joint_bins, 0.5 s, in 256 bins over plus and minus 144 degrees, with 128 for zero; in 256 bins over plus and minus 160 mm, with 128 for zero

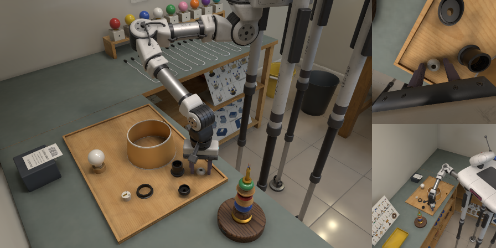R joints -2 94 -115 120 -100 66 47, 452 337 23, 0 1 -100, 97 -23 0, 46. Torso joints 664. Base. Camera 580 1016 762, -10 -78 -61, -99 14 -3

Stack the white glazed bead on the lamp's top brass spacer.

128 128 128 128 128 128 128 60 128 128 128 128
